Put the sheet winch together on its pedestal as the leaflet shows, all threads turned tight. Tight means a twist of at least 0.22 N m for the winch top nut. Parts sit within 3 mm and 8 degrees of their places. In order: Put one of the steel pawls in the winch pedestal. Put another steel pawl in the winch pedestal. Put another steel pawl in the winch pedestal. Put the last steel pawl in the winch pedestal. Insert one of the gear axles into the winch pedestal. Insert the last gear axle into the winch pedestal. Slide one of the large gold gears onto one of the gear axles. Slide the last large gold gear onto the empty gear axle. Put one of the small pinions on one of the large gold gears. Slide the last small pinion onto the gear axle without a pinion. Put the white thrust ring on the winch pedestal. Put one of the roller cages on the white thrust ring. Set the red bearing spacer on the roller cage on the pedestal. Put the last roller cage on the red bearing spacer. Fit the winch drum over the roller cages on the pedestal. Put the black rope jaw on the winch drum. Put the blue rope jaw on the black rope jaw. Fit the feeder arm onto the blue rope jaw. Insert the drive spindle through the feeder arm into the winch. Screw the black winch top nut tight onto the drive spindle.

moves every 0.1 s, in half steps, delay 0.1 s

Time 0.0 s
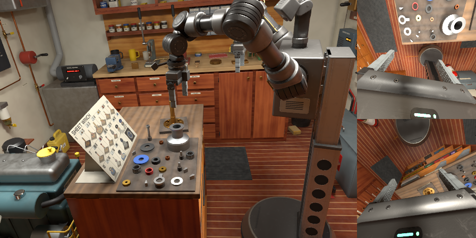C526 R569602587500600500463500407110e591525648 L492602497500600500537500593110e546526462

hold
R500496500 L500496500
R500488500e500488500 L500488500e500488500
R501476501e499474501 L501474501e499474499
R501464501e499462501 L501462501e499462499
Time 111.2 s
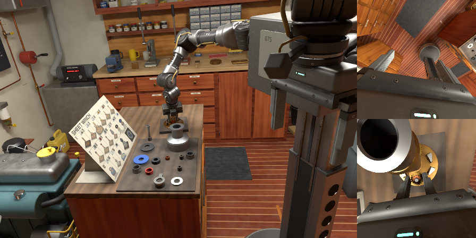C526 R476679607494593537599500516030e505565609 L545559342500600500461500592110e607484355

R501488499
R502476493500498500500
R501466472500490500500
R499458449500482500500
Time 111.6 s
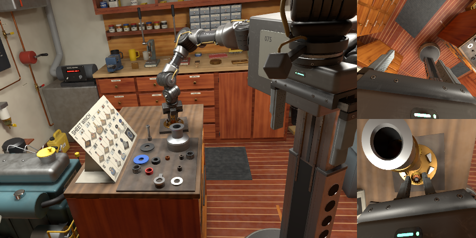C526 R476675605494593537598500518030e506563611 L545559342500600500461500592110e607484355

R495448425501472501500
R493442408501464501510
R490444402500460500500
R489448401501460499500
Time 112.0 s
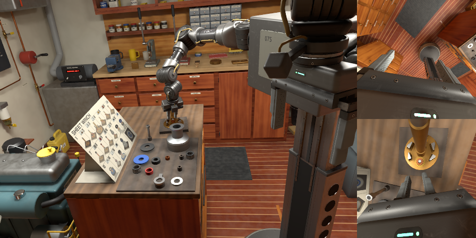C526 R475664589485593534592501539036e503561608 L545559342500600500461500592110e607484355

R490454402501462499500e451486450
R487458402500462500500e449482446
R489464403500460500500e448476439
R489472403500460500500e448476431
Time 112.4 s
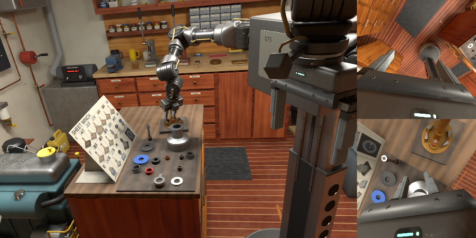C526 R473654568476593529577500564040e493557596 L545559342500600500461500592110e607484355

R489480403500462500500e452490435
R489490403499460499500
R490504408500460497500
R490518413500462500500
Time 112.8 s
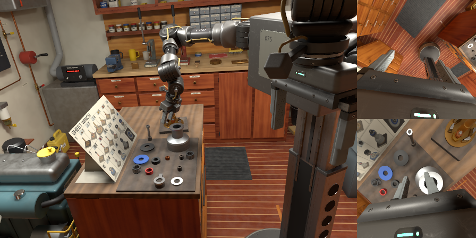C526 R471651548469593521555500583040e484556582 L545559342500600500461500592110e607484355

R490540416500462500500
R491562423500464500500
R492582439500468500500
R494592456499476501500
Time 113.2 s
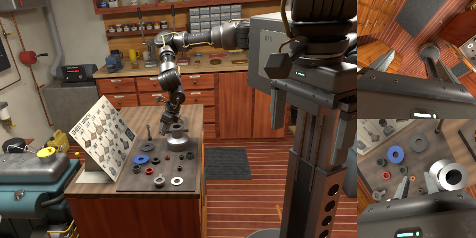C526 R469661531465593513531499595040e480566571 L545559342500600500461500592110e607484355

R498588477499486501500e505556485
R500572492
R500550497
R500532500
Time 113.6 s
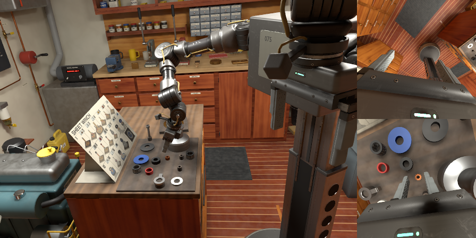C526 R469678526463593509523499597040e481576568 L545559342500600500461500592110e607484355

R500514500
hold
hold
R500500503
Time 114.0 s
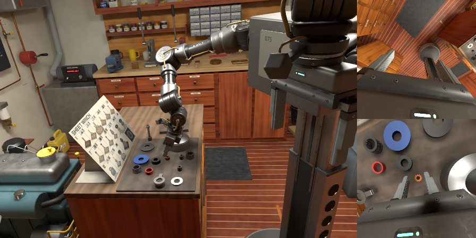C526 R469681526463593509523500597040e481577568 L545559342500600500461500592110e607484355

hold
hold
hold
R500512500
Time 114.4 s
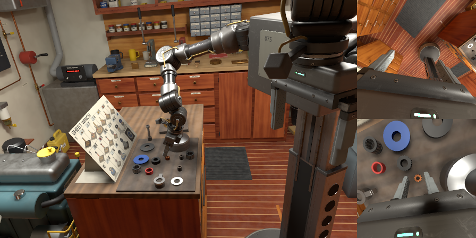C526 R469681526463593509523500597040e481577568 L545559342500600500461500592110e607484355

R500526503
R500534503
R501532501
R500522500
